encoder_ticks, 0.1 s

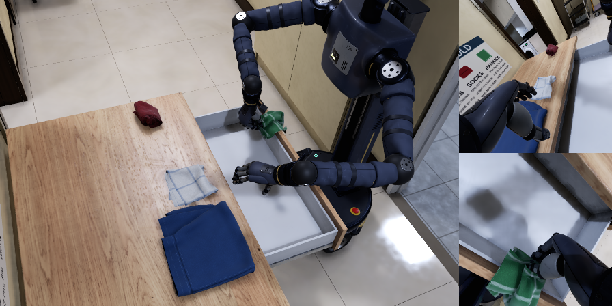R joints 72 28 -98 102 74 -79 77, 394 -56 771, -65 0 -76, 76 0 -65, 0, tips 14 38 125, 20 52 126, 3 52 126, -12 47 121, -27 49 109. L joints 52 58 -43 82 102 -58 -44, 614 318 933, 17 -20 -97, -62 74 -26, 80, tips 15 1 124, 21 -94 125, 4 -94 126, -12 -95 121, -27 -94 107. Torso joints 653. Base. Camera 1085 1075 2046, -30 -60 -74, -92 38 6
2870,2364,933,3208,2892,1154,2922,0,14,38,125,20,52,126,3,52,126,-12,47,121,-27,49,109,2636,2709,1559,2976,3212,1383,1553,80,15,1,124,21,-94,125,4,-94,126,-12,-95,121,-27,-94,107,653,0,0,2048

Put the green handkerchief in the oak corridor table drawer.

2829,2335,915,3111,2863,1205,2873,0,19,73,108,19,31,116,5,41,120,-12,47,121,-27,49,109,2638,2709,1559,2976,3212,1382,1553,80,15,1,124,21,-94,125,4,-94,125,-12,-94,122,-28,-96,107,652,0,0,2048
